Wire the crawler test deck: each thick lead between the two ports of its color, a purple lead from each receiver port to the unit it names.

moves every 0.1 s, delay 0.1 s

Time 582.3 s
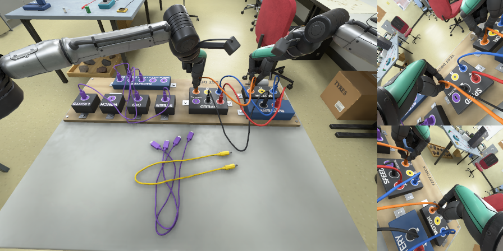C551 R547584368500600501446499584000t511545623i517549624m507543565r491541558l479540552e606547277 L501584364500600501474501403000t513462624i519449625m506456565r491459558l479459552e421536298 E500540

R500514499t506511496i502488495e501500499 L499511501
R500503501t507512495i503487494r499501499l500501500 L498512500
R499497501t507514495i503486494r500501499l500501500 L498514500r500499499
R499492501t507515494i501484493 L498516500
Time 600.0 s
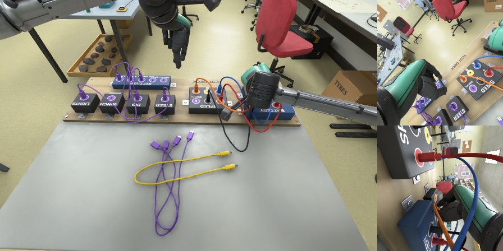C551 R552591363564569534466486593000t512536625i516555627m507544568r490541560l479540555e603550279 L489565364500600500474500403013t515473624i515433625m506457574r490459566l479461560e412527294 E500540

R501501500
R501499500m500501497r499501498l500500498
R501497500499499502500
R500495500497499505500
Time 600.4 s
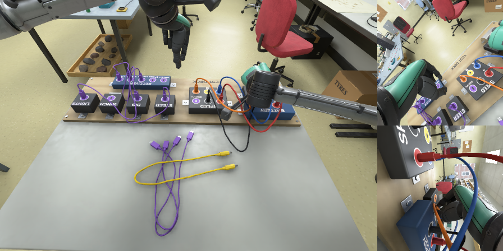C551 R552590363563570534466486593000t513535625i516555626m507544564r490542558l479541552e603550278 L489565364500600500474500403013t515473624i515433625m506457574r490459566l479461560e412527294 E500540

R500492501495498509500r500501499l500501499
R501491501493498513500
R503491501491498515500
R503492501490498517500t503520493
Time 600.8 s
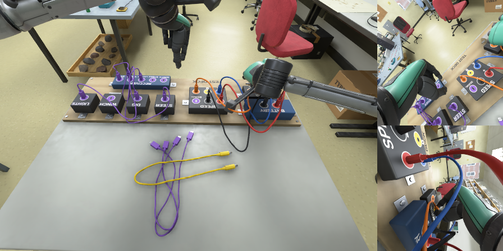C551 R552588363555578530465488593000t515535625i516555627m507545563r490543556l478541551e605548276 L489565364500600500474500403013t515473624i515433625m506457574r490459566l479461560e412527294 E500540

R503492501490498518500
R503494501490498518500
R503494501490499517500
R503495502491499515500
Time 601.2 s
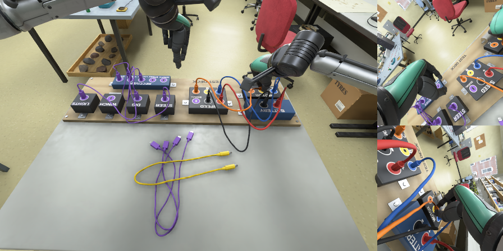C551 R552586363534592519465493593000t515535625i516555627m507545563r490543556l478542551e608546273 L489565364500600500474500403013t515473624i515433625m506457574r490459566l479461560e412527294 E500540

R502496501494499511500t502520493
hold
hold
R500500500499500501500
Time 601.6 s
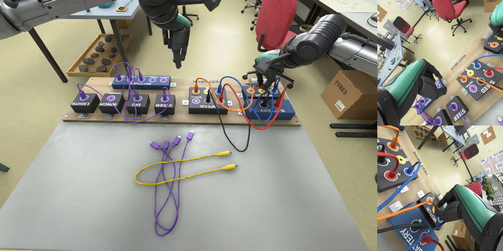C551 R552585363519598511464497593000t514535625i516555627m507545563r490543556l478542551e609545272 L489565364500600500474500403013t515473624i515433625m506457574r490459566l479461560e412527294 E500540

R499498502497500507500e501496500
R498496504494499514500
R499495505491498520500
R500495505490498523500
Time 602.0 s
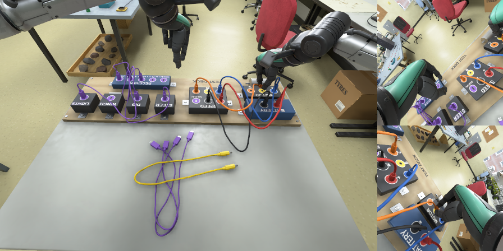C551 R551584364510599507464498593000t514535625i516555627m507545563r490543556l478542551e610544272 L489565364500600500474500403013t515473624i515433625m506457574r490459566l479461560e412527294 E500540

R500497504490498524500
R500498504490498523500
R499499504490498523500
R499500505490498524500
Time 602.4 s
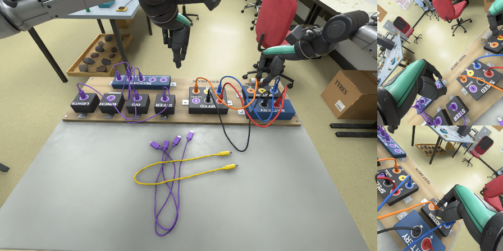C551 R550583365479597492462499593000t514535625i516555627m507545563r490543556l478542551e609546272 L489565364500600500474500403013t515473624i515433625m506457574r490459566l479461560e412527294 E500540

R499502504490498524500
R499503504490498523500
R497505504491498521500t502520493i504479491
R496505505492498518500
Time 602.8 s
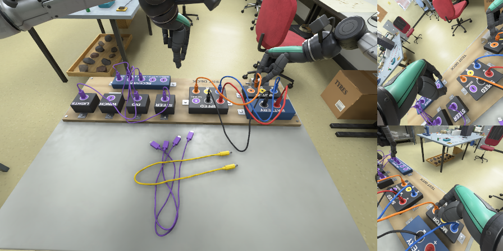C551 R549583366450584478460500591000t514535625i516555627m507545563r490543556l478542551e606551274 L489565364500600500474500403013t515473624i515433625m506457574r490459566l479461560e412527294 E500540

R497504503495499511500
hold
hold
hold
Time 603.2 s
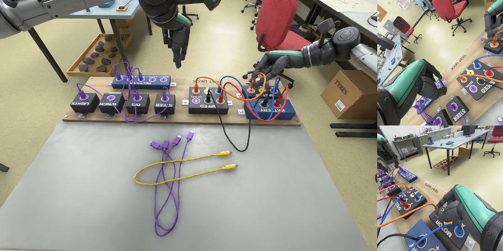C551 R547584367437572471458500591000t512535625i516555626m507545563r490543556l478542551e602554277 L489565364500600500474500403013t515473624i515433625m506457574r490459566l479461560e412527294 E500540

hold
hold
R500500501497500499500
R499501501493500498500i503480492
R498501501491499498500
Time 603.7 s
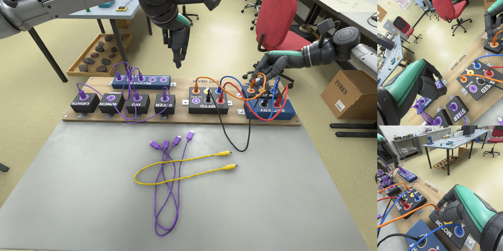C551 R547584367437572471458501591000t512535625i516555626m507545563r490543556l478542551e602554277 L489565364500600500474500403013t515473624i515433625m506457574r490459566l479461560e412527294 E500540

R499502501492499498500
R500502501495500498500t507517494i496483492
R500503500t505506498i496495497
R500503499t505505498i498495497
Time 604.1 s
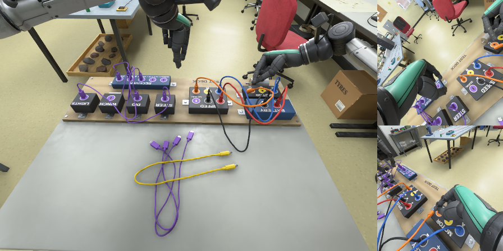C551 R547585368440570462458512590000t511548621i521542622m507545563r490543556l478542551e599553281 L489565364500600500474500403013t515473624i515433625m506457574r490459566l479461560e412527294 E500540

R500503499t507506498i500493497
R500502500
hold
hold
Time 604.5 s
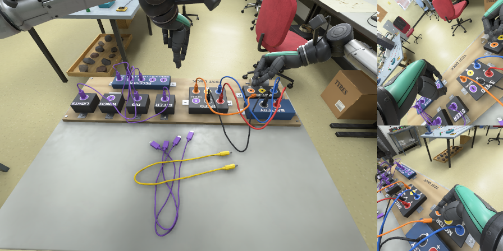C551 R547586368440571462458513590000t508547621i518543622m507545563r490543556l478542551e599553281 L489565364500600500474500403013t515473624i515433625m506457574r490459566l479461560e412527294 E500540

Rt508505499i501495498m500501499r500501499l500501499
Rt507496502i500504502m500501498r500501498
Rt506495502i500505502m500500501r500500501l500500501
Rt506497502m500499503r500499503l501499503
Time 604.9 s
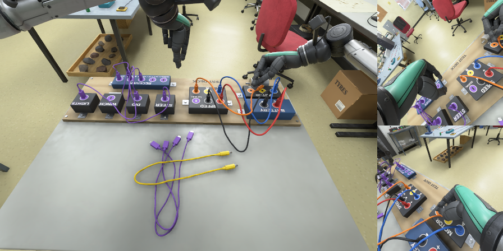C551 R547586368440571462458513590000t508547621i518544623m507546562r490543555l478542550e598553281 L489565364500600500474500403013t515473624i515433625m506457574r490459566l479461560e412527294 E500540

Ri500503501m500498505r500498504l501498504
Rt505499501i500503501m500499505r500499504
Rt505498501i501504502r500499503l500499503
Rt505497501i501505502m500500503r500499503
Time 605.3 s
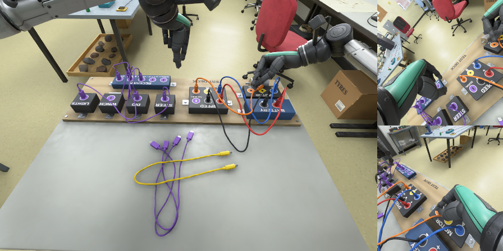C551 R547586368440571462458513590000t508545622i519544623m507544567r490542559l479540554e598553281 L489565364500600500474500403013t515473624i515433625m506457574r490459566l479461560e412527294 E500540

Rm500500502
Rt504498501i501503501
hold
R500497500502499499500t503495501i501506502m500500501l501500501
R500493500504498497500t503487502i500513504m499500503r500500502l500500502
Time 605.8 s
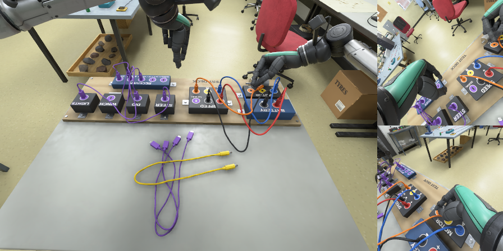C551 R547586368440571462458513590000t509545621i520545624m507544570r490541562l478540556e598553281 L489565364500600500474500403013t515473624i515433625m506457574r490459566l479461560e412527294 E500540

R500490500507497493500t503482502i500520503m499500504
R501491499510496489500i498517502r500500502l500500502
R502493498512494485500t501493501i498510500m500500502r500500502
R503495498513493482500i498504499
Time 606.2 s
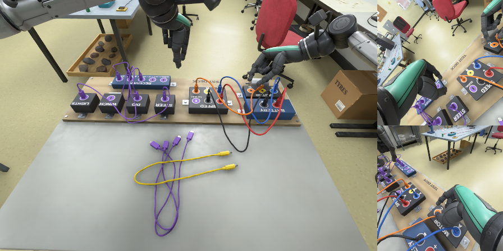C551 R547583368448579467455508589008t512530623i520562627m506544573r490541564l478540558e600551280 L489565364500600500474500403013t515473624i515433625m506457574r490459566l479461560e412527294 E500540

R503496499513494481500t502500501i499500499l500499501
R502497499513494481500i498499499
R502498498513494482500
R502499498514494482500i498499499l501500500
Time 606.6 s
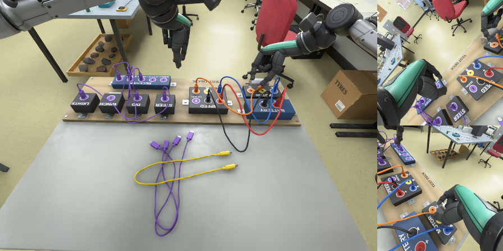C551 R549582368475595481448504585011t514528624i517566626m506544574r490541566l478539559e603548278 L489565364500600500474500403013t515473624i515433625m506457574r490459566l479461560e412527294 E500540

R502502497515494482500i499500500
R502502497515495482500t501501500i499500500
R501503497515495482500
R501503498515495483500e508495492
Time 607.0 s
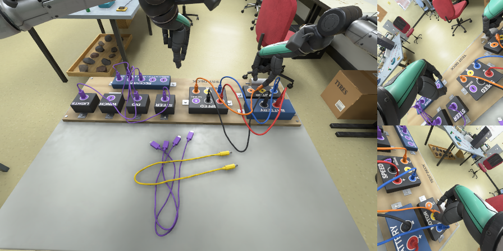C551 R551583368500600500442500582011t514529624i516565626m506544574r490541566l479539559e606546275 L489565364500600500474500403013t515473624i515433625m506457574r490459566l479461560e412527294 E500540

R501506498515496483500
R501507497516497483500
R499509497516498482500
R498510497516499482500
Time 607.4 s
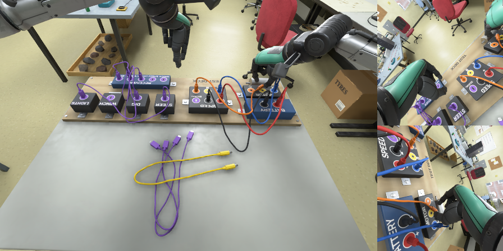C551 R553585368523595523438496578010t515529624i516565626m506544574r490541566l479539559e609545272 L489565363500600500474500403013t515473624i515433625m506457574r490459566l479461560e412526294 E500540

R498509497516500482500
R498508497515500482500
R497506497515500482500
R497505498515501482500
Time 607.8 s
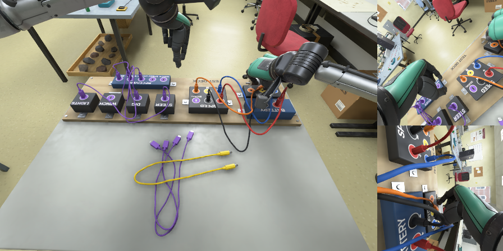C551 R553589367544580542436495577010t515529624i516565626m506544574r490541566l479539559e610548270 L489564363500600500474500403013t515473624i515433625m506457574r490459566l479461560e412526294 E500540

R498503498512501485500
R498501499509501489500
R499500500505501494500
hold
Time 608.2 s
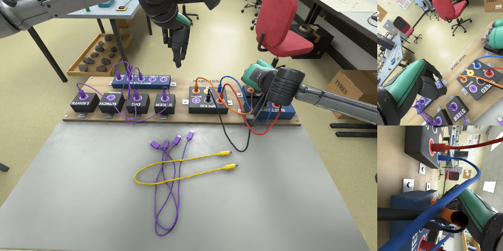C551 R552589367558563552436495577010t515529624i516565626m506544574r490541566l479539559e608551271 L489565363500600500474500403013t515473624i515433625m506457574r490459566l479461560e412526294 E500540

hold
hold
R501502500500498500500
R502504500500496499500
R502505499
